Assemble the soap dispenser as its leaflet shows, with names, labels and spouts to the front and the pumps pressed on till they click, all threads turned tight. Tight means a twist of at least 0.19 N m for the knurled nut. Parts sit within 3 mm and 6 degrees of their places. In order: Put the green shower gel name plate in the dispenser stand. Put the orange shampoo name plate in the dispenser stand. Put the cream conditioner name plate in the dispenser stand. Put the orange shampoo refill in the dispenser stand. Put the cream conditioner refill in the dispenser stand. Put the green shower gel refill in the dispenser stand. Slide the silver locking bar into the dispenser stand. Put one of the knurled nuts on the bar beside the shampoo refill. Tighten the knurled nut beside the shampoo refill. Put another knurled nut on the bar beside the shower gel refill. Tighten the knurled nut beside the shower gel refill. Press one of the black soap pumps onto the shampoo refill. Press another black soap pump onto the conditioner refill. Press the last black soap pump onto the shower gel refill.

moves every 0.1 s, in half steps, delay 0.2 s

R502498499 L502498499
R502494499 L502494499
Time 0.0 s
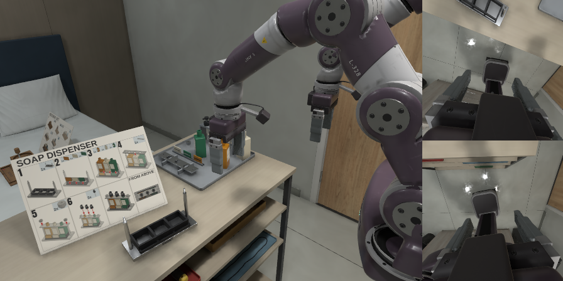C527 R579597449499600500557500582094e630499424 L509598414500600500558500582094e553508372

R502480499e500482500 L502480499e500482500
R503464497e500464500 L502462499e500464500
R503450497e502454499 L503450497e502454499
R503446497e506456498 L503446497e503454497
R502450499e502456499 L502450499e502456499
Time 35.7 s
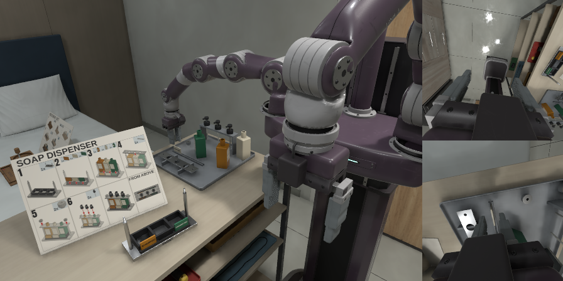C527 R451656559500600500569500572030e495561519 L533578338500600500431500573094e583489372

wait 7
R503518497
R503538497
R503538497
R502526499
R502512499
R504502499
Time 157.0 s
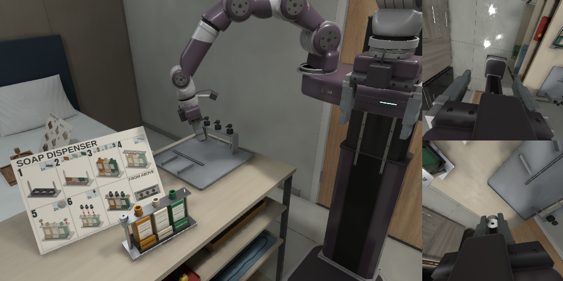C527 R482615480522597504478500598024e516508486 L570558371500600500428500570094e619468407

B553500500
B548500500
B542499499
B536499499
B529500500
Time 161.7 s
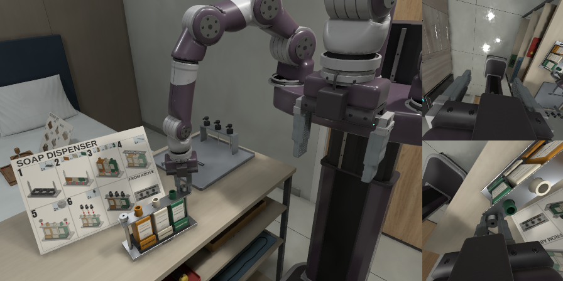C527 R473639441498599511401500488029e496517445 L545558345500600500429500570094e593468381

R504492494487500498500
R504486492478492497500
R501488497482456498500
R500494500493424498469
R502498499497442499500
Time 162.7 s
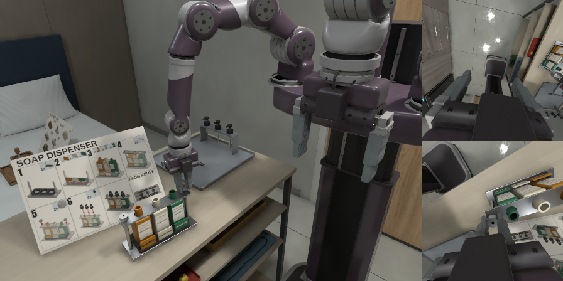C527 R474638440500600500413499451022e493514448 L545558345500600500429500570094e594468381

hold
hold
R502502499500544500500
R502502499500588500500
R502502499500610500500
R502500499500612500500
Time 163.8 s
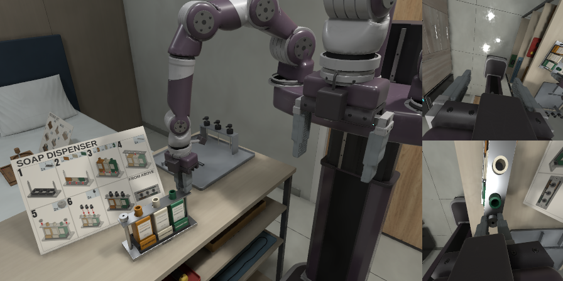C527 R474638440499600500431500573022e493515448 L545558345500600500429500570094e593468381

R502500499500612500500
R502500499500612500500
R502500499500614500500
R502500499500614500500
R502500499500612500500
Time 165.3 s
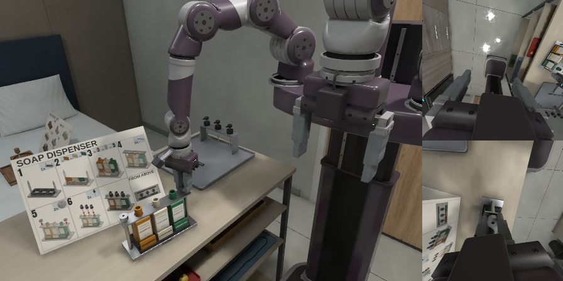C527 R474638440500600500581500442022e493515448 L545558345500600500429500570094e593468381

R502498499500524500500
hold
hold
R502498499500500500510
R502498499500500500509
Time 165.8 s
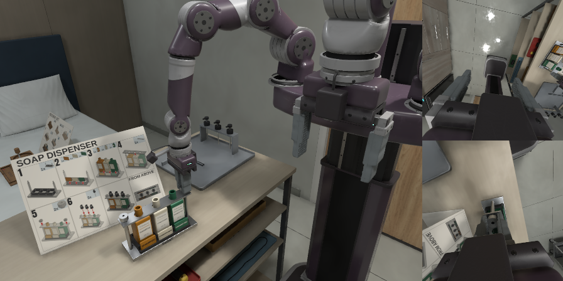C527 R474638440500600500559500419022e493515448 L545558345500600500429500570094e594468381

hold
hold
R503498501500494500500
R503498501500454500500
R503498501500412500500
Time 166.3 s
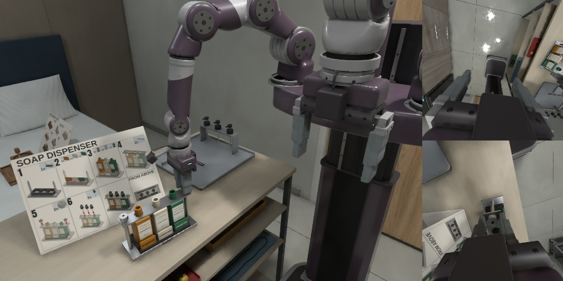C527 R473638440500600500559500419031e493515448 L544558345500600500429500570094e594468381

R503498501500392500500
R503498501500388500500
R502498499500388500500
R502498499500388500500
R503498501500388500500
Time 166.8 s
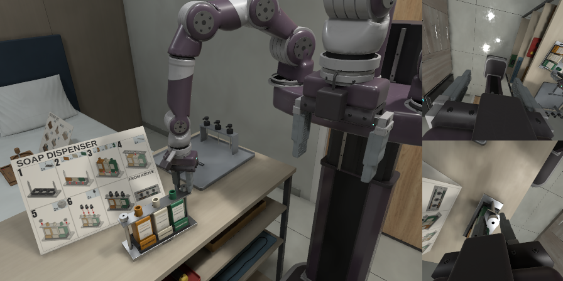C527 R473638440500600500600500500031e493515448 L544558345500600500429500570094e594468381

R503498501500388500500
R503498501500388500500
R504500501500388500500
R502498499500388500500
R502498499500388500500
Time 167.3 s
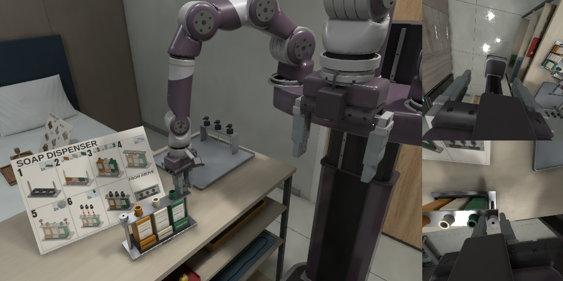C527 R473638440499600500560501580031e493515448 L544558345500600500429500570094e594468381

R503498501500388500500
R503498501500386500500
R503498501500386500500
R502498499500388500500
R502498499500388500500
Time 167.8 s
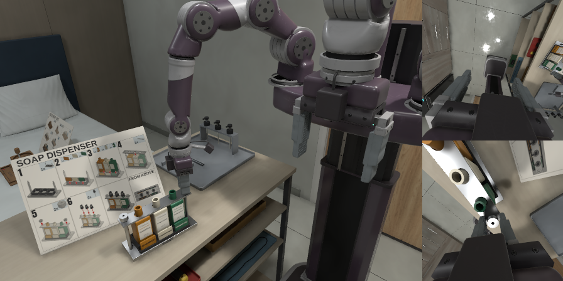C527 R473638440499600499452500588031e493515448 L544558345500600500429500570094e594468381

R503498501500388500500
R503498501501388502500
R503498501501388502500
R503498501500388500500
R503498501500388500500
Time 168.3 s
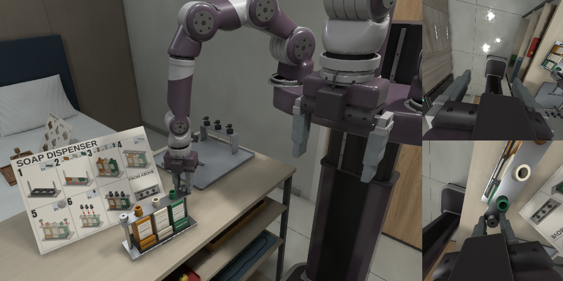C527 R473638440499600499401499515031e493515448 L544558345500600500429500570094e594468381

R502498499500388500500
R502498499500388500500
R502498499500388500500
R504498501500392500500
R504498501500420500500
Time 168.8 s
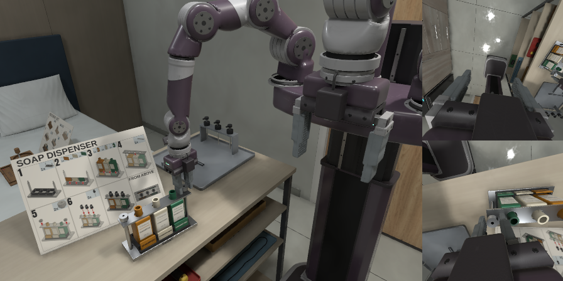C527 R473639440500600500437500423031e493515448 L544558345500600500429500570094e594468381

R503498501498452501469
R503498501498478501500
hold
R502496499
R502498499500508500500
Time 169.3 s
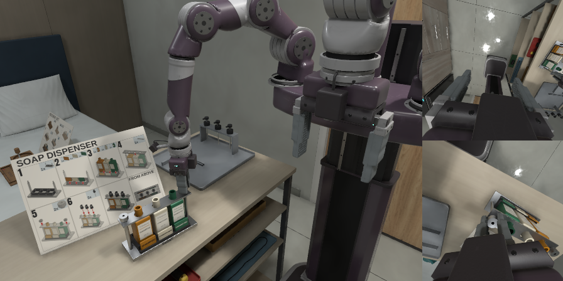C527 R474639440500600499484499401022e493515448 L544558345500600500429500570094e594468381

R502498499501546502500
R502498499501588502500
R502498499500608500500
R502498499500612500500
R502498499500612500500
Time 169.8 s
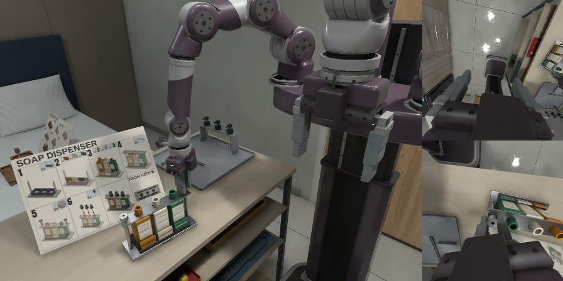C527 R474639440500600499436499423022e493515448 L544558345500600500429500570094e594468381

R502498499500612500500
R502498499500612500500
R502498499500612500500
R502498499500612500500
R502498499500612500500
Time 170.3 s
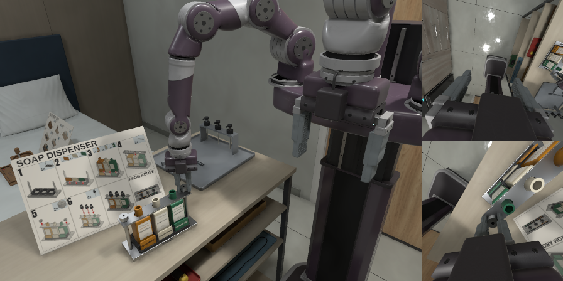C527 R474639440499600499401499515022e493515448 L545558345500600500429500570094e594468381

R502498499500612500500
R502498499500612500500
R502498499500614500500
R502498499500614500500
R502498499500612500500
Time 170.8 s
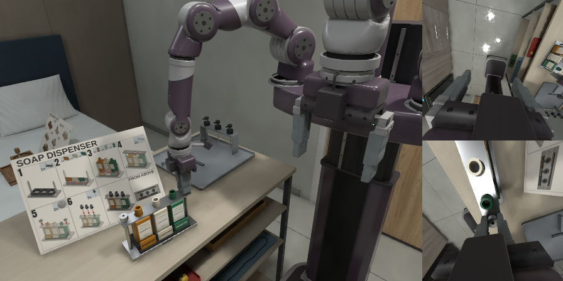C527 R474639440499600500453500588022e493515448 L545558345500600500429500570094e594468381

R502498499500612500500
R502498499500612500500
R502498499500612500500
R502498499500612500500
R502498499500612500500
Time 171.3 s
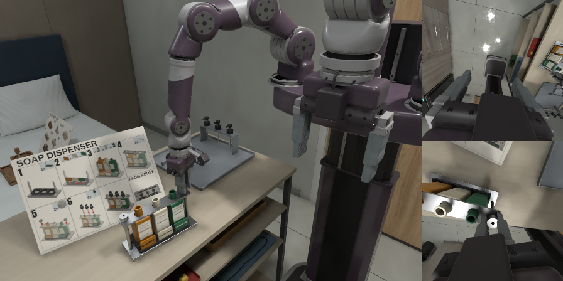C527 R474639440499600500552500586022e494515448 L545558345500600500429500570094e594468381

R502498499500612500500
R502498499500612500500
R502498499500614500500
R502498499500612500500
R502498499500612500500
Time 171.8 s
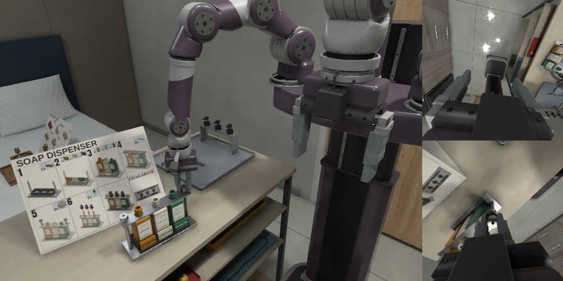C527 R474639440500600500599500489022e494515448 L545558345500600500429500570094e593468381

R502498499500608500500
R502498499500580500500
R502498499500548500500
R502498499500522500500
R502498499500508500500
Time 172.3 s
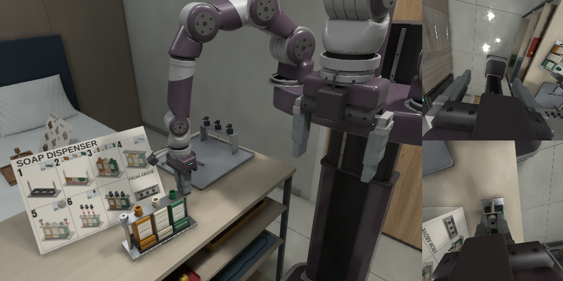C527 R474639440500600500561500421022e494515448 L545558345500600500429500570094e594468381

hold
hold
R502498499500500500510
R502498499500500500509
hold
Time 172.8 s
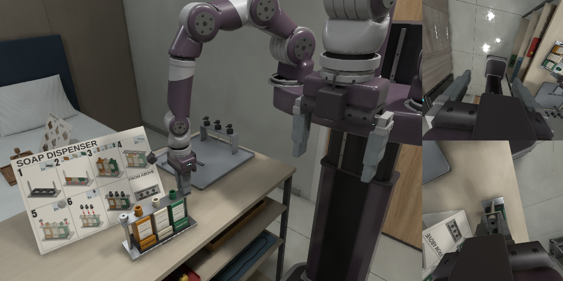C527 R474639440500600500558500419022e494515448 L545558345500600500429500570094e594468381

hold
R503496501500492500500
R503496501500454500500
R503498501500412500500
R503498501500392500500
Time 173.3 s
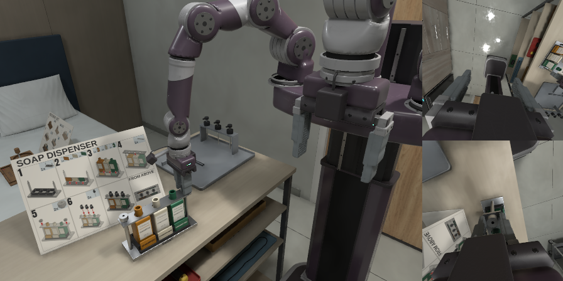C527 R473639440500600500563500422031e494515448 L544558345500600500429500570094e594468381

R503498501500388500500
R503498501498388501500
R504498499498388501500
R503498501500386500500
R503498501500386500500
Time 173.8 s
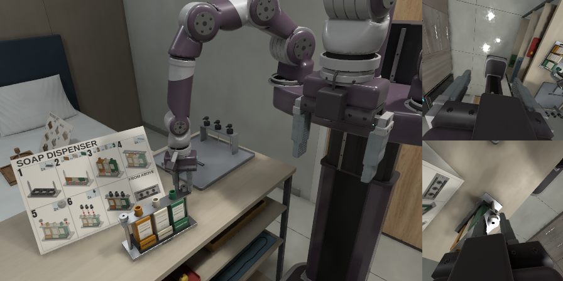C527 R473639440500600500600500510031e494515448 L544558345500600500429500570094e594468381

R502498499500388500500
R502498499500388500500
R503498501500388500500
R503498501500388500500
R503498501500388500500
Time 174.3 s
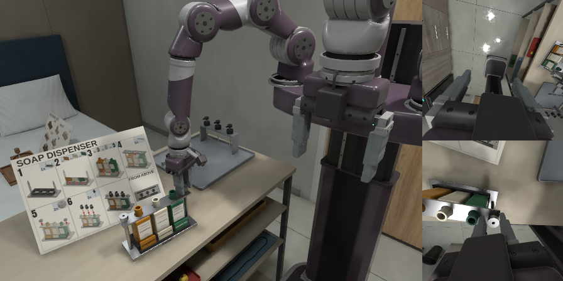C527 R473639440499600500542500591031e494515448 L544558345500600500429500570094e594468381

R503498501500388500500
R503496501500388500500
R502496499500388500500
R502498499500388500500
R503498501500388500500
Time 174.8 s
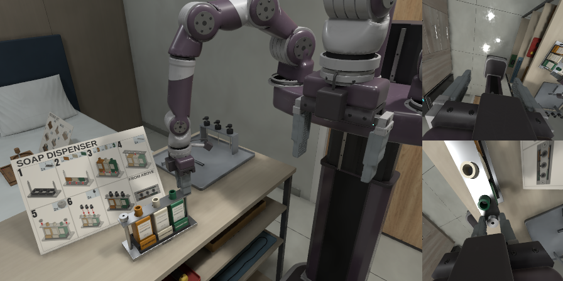C527 R473638440499600500436500577031e494515448 L544558345500600500429500570094e594468381

R504498501500388500500
R503498501500386500500
R503498501501388502500
R503498501501388502500
R502498499500388500500
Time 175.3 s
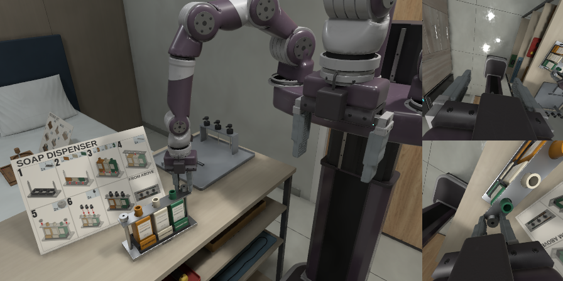C527 R473639440500600500401500484031e494515448 L544558345500600500429500570094e594468381

R502498499500388500500
R502498499500388500500
R503498501500392500500
R503496501500420500500
R503496501500452500469
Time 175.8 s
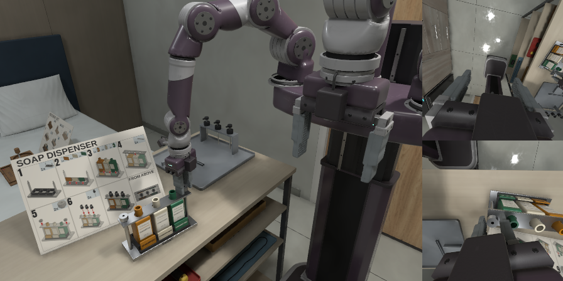C527 R473639440500600500462500407031e494515448 L544558345500600500429500570094e594468381

R502498499498478501500
hold
hold
R502498499500508500500
R502498499500546500500
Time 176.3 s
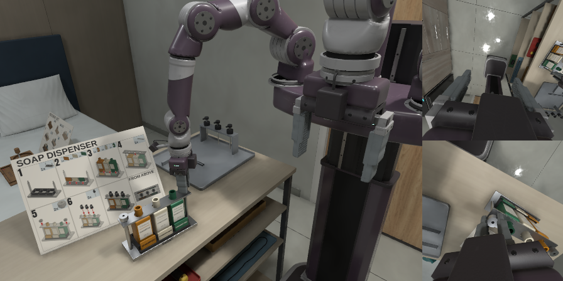C527 R473638440500600500484500401022e494515448 L545558345500600500429500570094e594468381

R502498499500588500500
R502498499500608500500
R502500499500612500500
R502500499500614500500
R502500499500614500500
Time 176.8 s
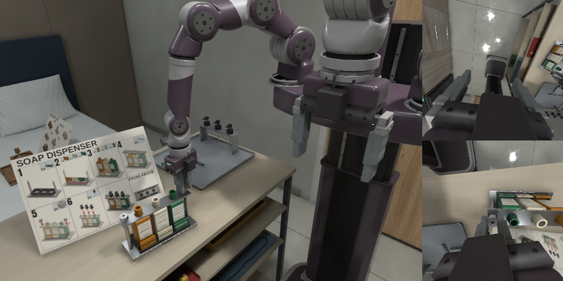C527 R473638440500600499422500437022e494515448 L545558345500600500429500570094e594468381

R502500499500612500500
R502498499500612500500
R502498499500612500500
R502500499500612500500
R502500499500612500500
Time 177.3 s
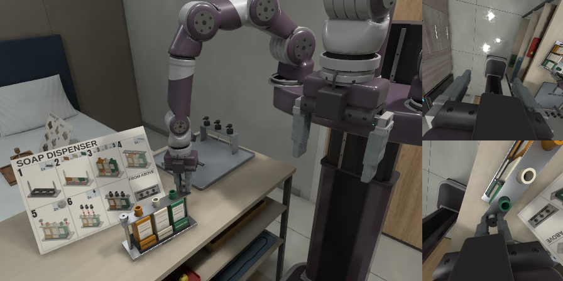C527 R474638440499600499403500525022e494515448 L544558345500600500429500570094e593468381

R502500499500614500500
R502500499500614500500
R502498499500612500500
R502498499500612500500
R500500500500612500500
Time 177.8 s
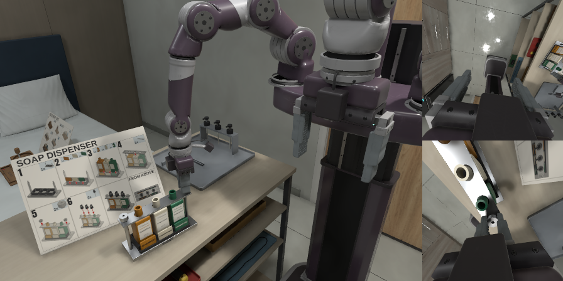C527 R474638440499600500482500598022e493515448 L545558345500600500429500570094e593468381

R500500500500612500500
R500500500500612500500
R500500500500612500500
R502498499500612500500
R502500499500612500500
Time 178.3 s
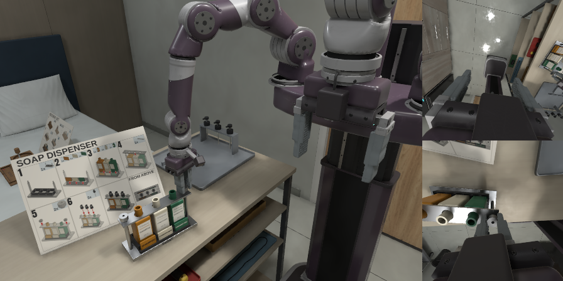C527 R474638440499600500575501566022e494515448 L545558345500600500429500570094e593468381

R503500501500614500500
R503500501500612500500
R503500501500612500500
R503500501500612500500
R503498501500608500500
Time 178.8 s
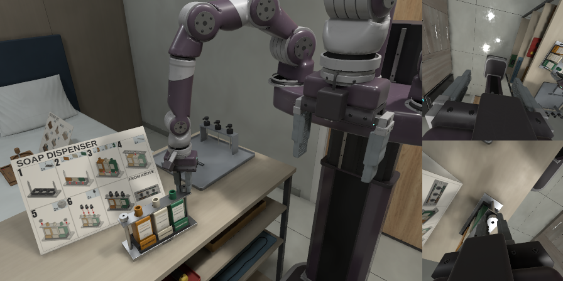C527 R473639440500600500595500469022e494515448 L545558345500600500429500570094e594468381

R503500501500580500500
R503500501500548500500
R503500501500524500500
hold
hold
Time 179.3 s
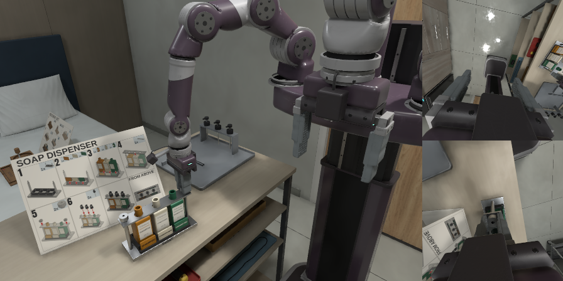C527 R473639440500600500559500419022e494515448 L545558345500600500429500570094e594468381

R503498501500498500510
R503498501500498500509
hold
hold
R502498499500492500500
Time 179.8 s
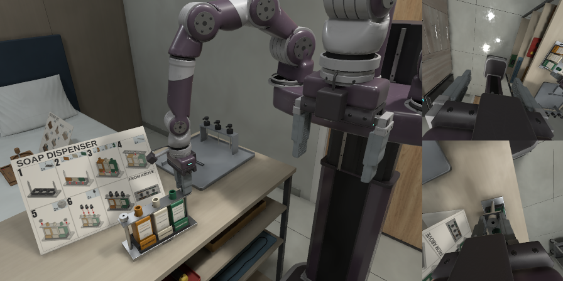C527 R473639440500600500559500419031e494515448 L544558345500600500429500570094e594468381

R502498499500454500500
R502498499500414500500
R503498501500392500500
R503498501500388500500
R503498501500388500500
